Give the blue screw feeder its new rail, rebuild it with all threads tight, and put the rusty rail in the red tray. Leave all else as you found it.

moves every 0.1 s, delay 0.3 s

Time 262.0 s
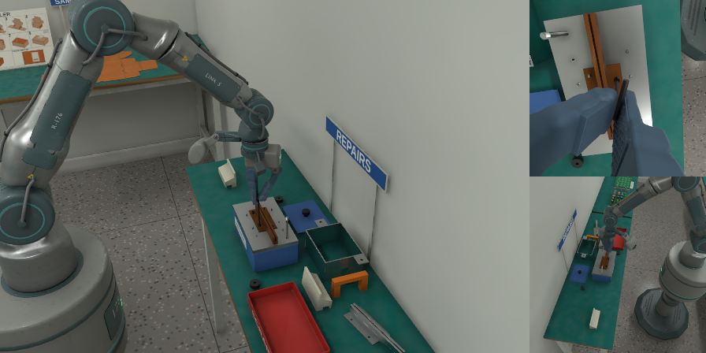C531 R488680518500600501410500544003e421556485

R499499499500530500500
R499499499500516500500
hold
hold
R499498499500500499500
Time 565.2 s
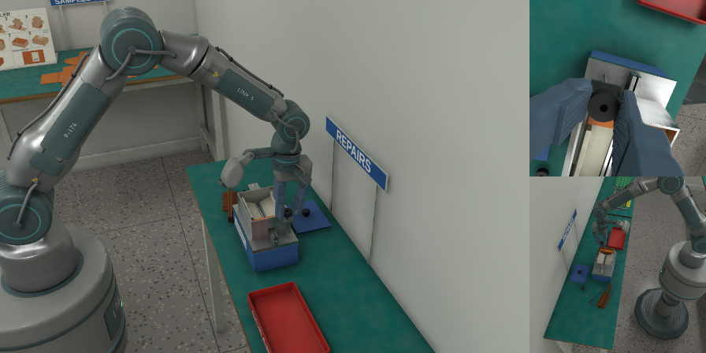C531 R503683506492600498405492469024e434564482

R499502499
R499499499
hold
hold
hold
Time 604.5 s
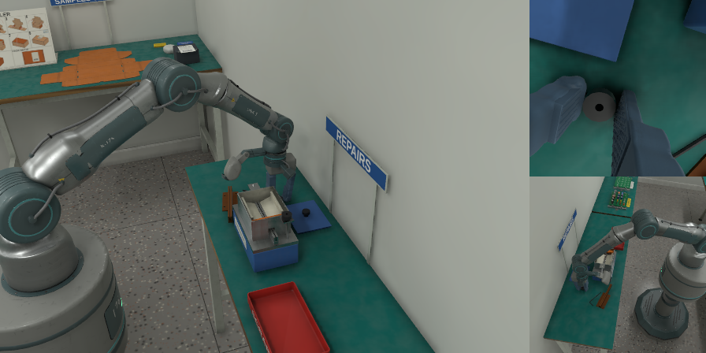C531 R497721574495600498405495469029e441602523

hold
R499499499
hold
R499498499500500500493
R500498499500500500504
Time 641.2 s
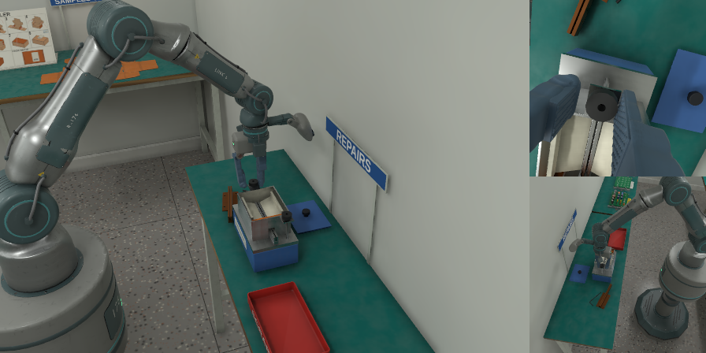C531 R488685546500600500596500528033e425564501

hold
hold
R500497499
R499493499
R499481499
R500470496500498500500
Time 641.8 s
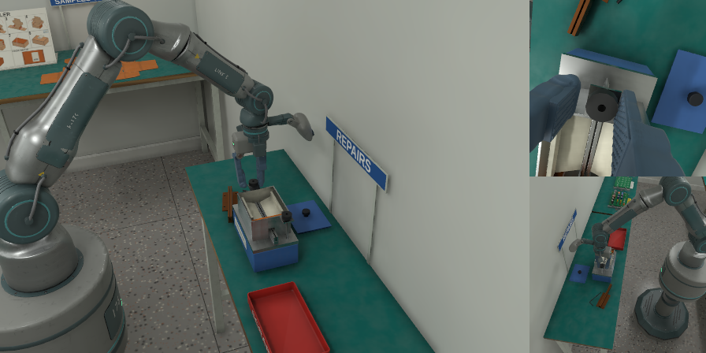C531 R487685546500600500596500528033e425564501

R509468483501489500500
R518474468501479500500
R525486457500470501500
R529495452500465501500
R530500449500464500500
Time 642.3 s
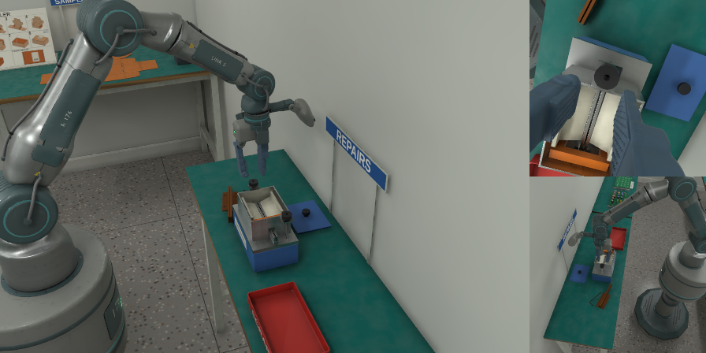C531 R491672539500600501590499544033e422559494

R529502450500465499500
R522513460500472500500
R515523472499480500500
R508518486499489499500
R502505496
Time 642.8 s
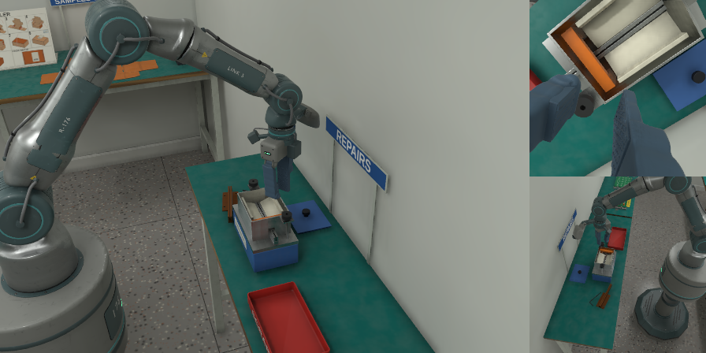C531 R506674514499600501547499588033e430561484

hold
R498499500
hold
R498505499500501500500
R498511499
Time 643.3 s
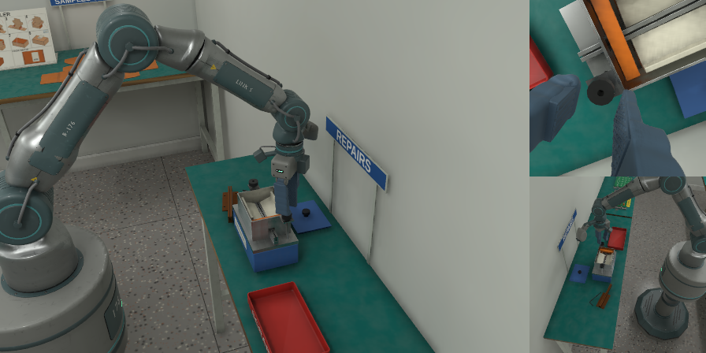C531 R508679511500600500538500592033e432563483

R498514499500501500500
R499513499
R499507499
R499502499
hold
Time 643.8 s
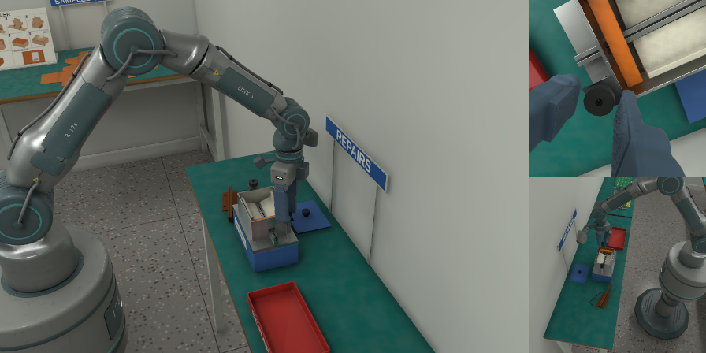C531 R508685511500600500540500592033e435565484

hold
hold
R498499498500500500495
R498498497500500500467
hold
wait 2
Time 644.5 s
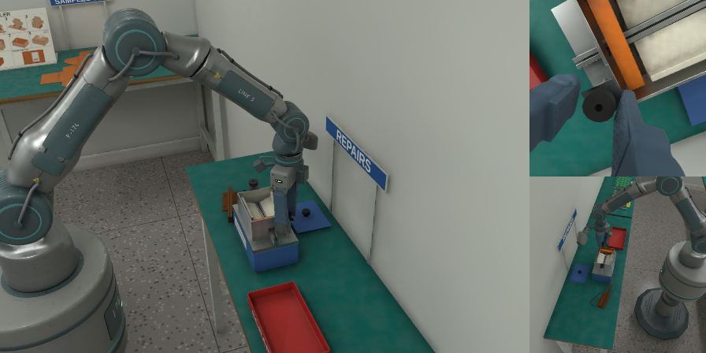C531 R508685510500600500540500592030e435565484

hold
hold
R500499500500508500500
R501499500500516500500
R502499499500520500500
R502499499500519500500
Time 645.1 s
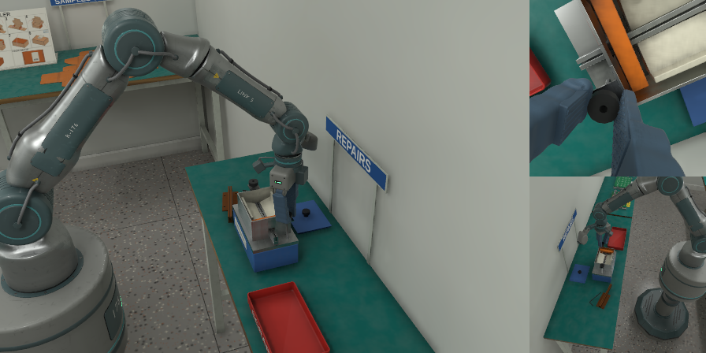C531 R508686510500600500541500591023e435565483

R501499499499514500500
R501499499499510499500
R501499500500508499500
R501499500500507500500
R501499500500508500500
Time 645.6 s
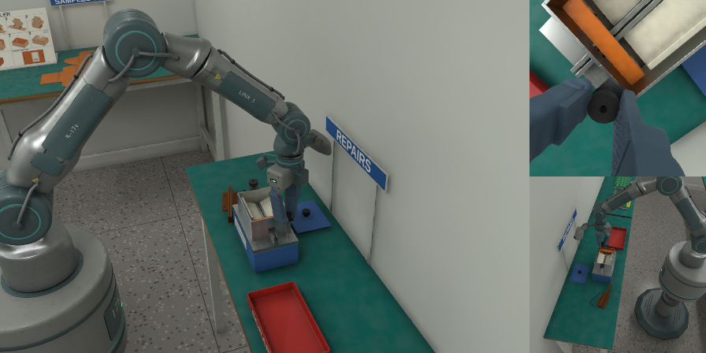C531 R508686509499600500566500575023e435565483

R501498499500508500500
R501498499500507500500
R501498499500507500500
R501498499500507500500
R501498499499507500500
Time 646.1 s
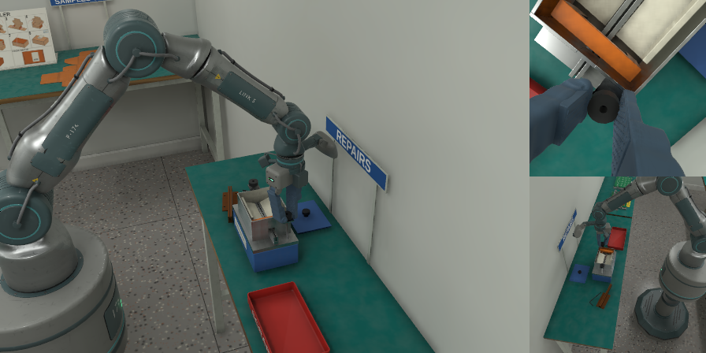C531 R509686509499600500576500566023e435566483

R501498499499507500500
R501498499500508500500
R499499499500500500500
R499499500500496500500
hold
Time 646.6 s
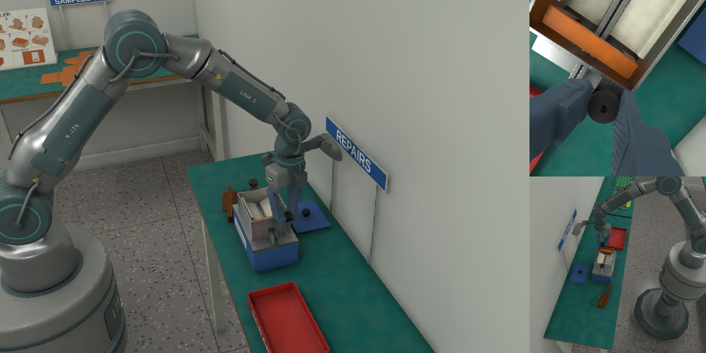C531 R509686509499600500582501557023e436566483

hold
hold
R500499500500499500510
hold
hold
hold
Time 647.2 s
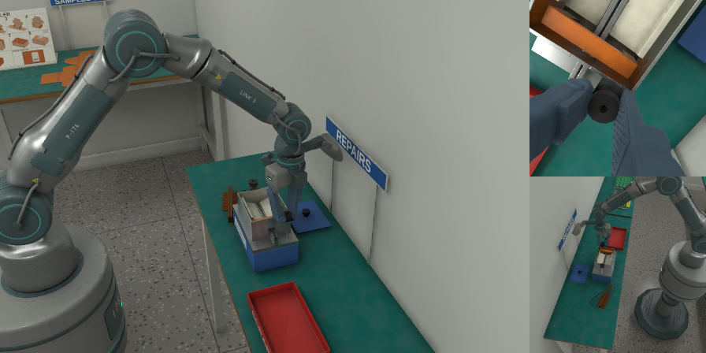C531 R509686509500600500581500558023e435566483

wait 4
R499499500
hold
hold
R498498500
R498494500
R499482499
R500471501500498500500
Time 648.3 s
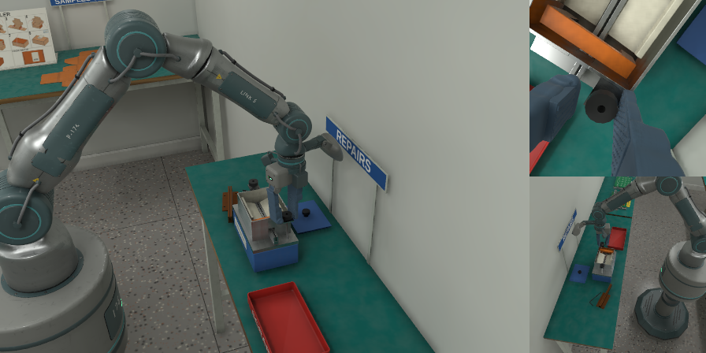C531 R509685509499600500581500559033e436566483

R501470509500487500500
R502476519500475500500
R503489526500467500500
R504500529500464500500
R504505530500462500500
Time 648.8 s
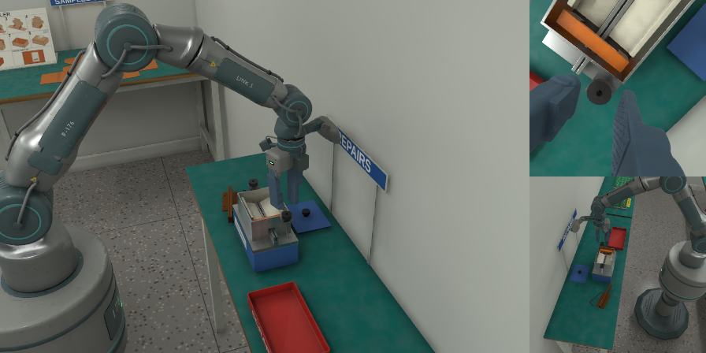C531 R510674513500600500568500573033e432563484

R504504530501462500500
R504504529501462500500
R504504529501462500500
R504505530501462500500
R504505530501462500500
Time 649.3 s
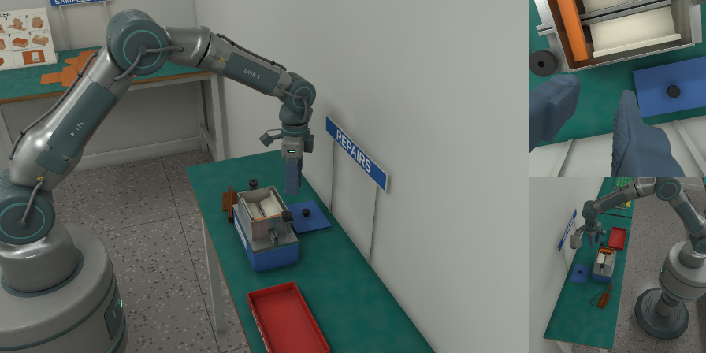C531 R512675530500600499503501600033e435569493

R504507529500462500500
R504510529500462500500
R504518529501462500500
R504527527501464500500
R502540519501474500500
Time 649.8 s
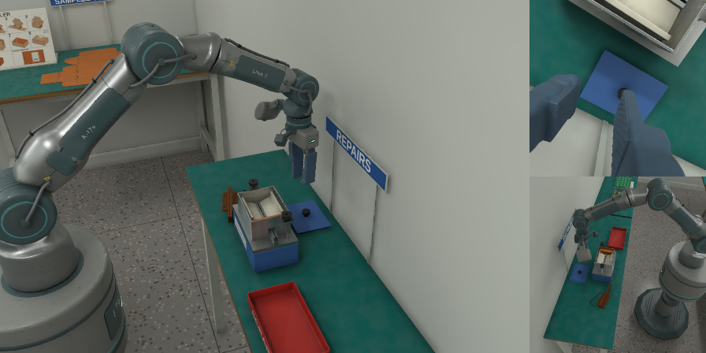C531 R515680547500600499435501576033e440578502

R501549511501486500500
R500552503500494500500
R499548500
R498529499
hold
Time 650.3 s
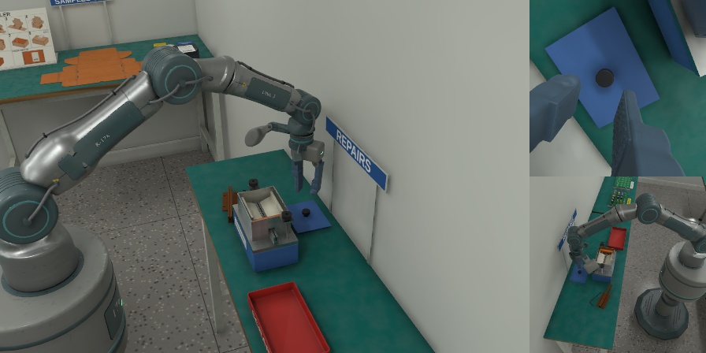C531 R517706556499600499410500543033e446594510

hold
hold
R500499499
hold
hold
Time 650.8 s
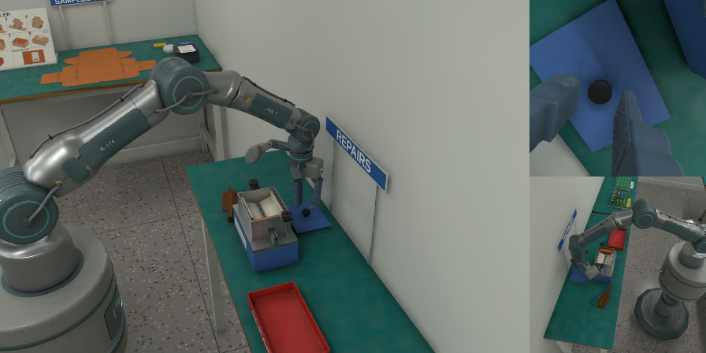C531 R517711556500600499410500544033e448598511

R500498498
hold
hold
hold
R500506499501501499500
R501514498
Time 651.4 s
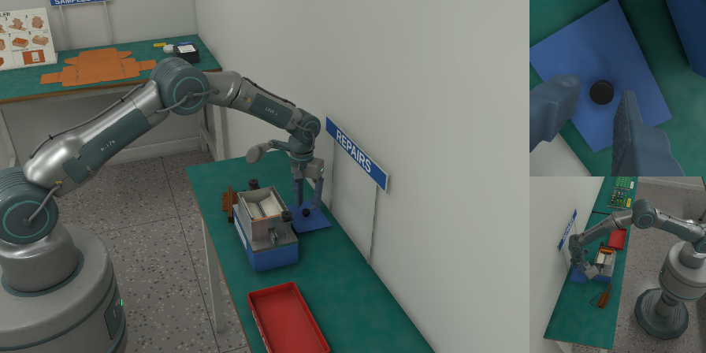C531 R517711556500600499410500544033e448598511

R500516498
R500512499501500500492
R500505498
R501500497500500500500
hold
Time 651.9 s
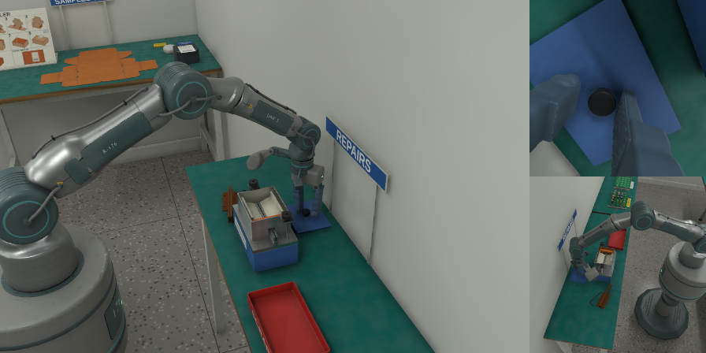C531 R518717556500600500410500544031e449602512

hold
R499499499
R499499499500500500491
hold
hold
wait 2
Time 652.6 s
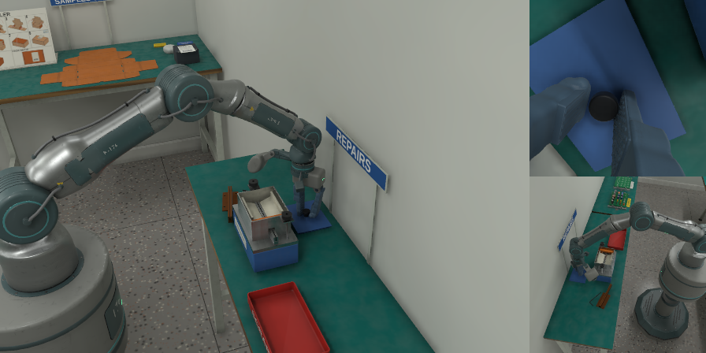C531 R518718556500600500410500544023e450602511

hold
R499498499500500500490
R499495499
R499479499
R499460499
R499447499
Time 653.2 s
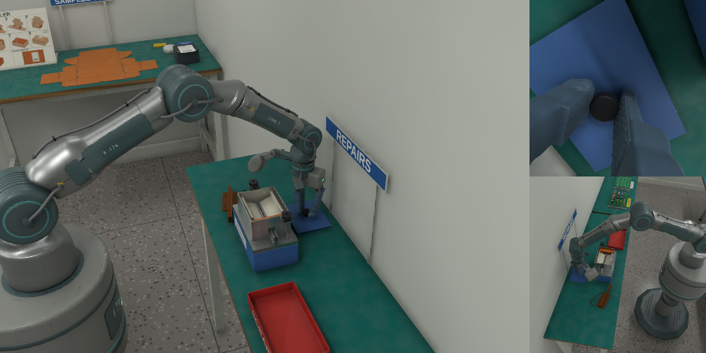C531 R518718556500600500410499544022e450602511

R498445497
R494446493
R489449488
R480457479
R471467471
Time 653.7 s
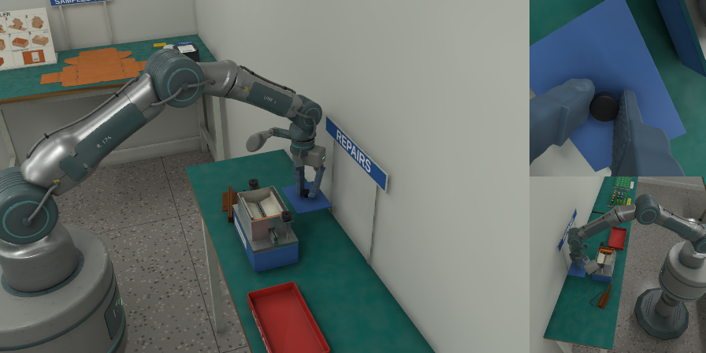C531 R518695555500600501410500544022e444587507

R465477465
R463485462500500501500
R462490461
R463494462500500502500
R470507469
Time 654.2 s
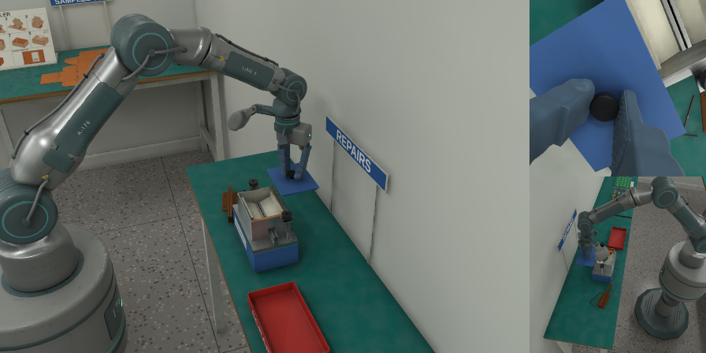C531 R504677541501600501410500544022e430565496

R480519479
R490516489
hold
hold
hold
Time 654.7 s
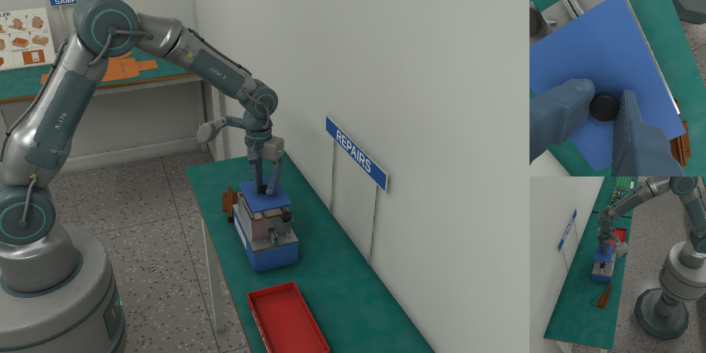C531 R489681526499600501410498544022e423558489

hold
R499499499
R499500500501500499500
R500500501504500498500
R501501501504500498500
R500502500503500499500
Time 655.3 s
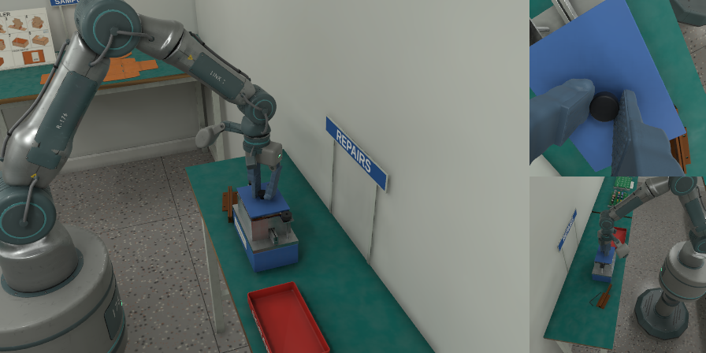C531 R488681526499600501410498544022e423558489

R499502499501500499500
R499500498
R498499497
R498499496
R499499497499500501500
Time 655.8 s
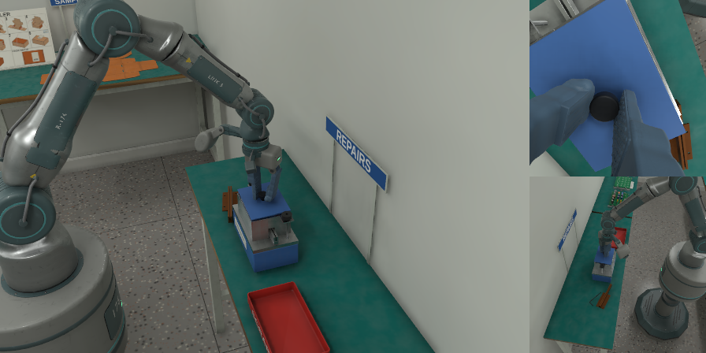C531 R489683526501600506410499544022e422557488

R499500498498500501500
R499500500497500501500
R499500500497500501500
R499500500498500501500
hold
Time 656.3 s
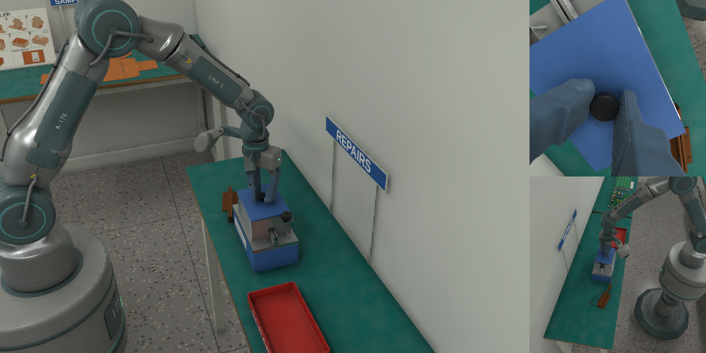C531 R488683526500600504410499544022e423558489

hold
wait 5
R499499499
R499501499
R499502499
R499498499
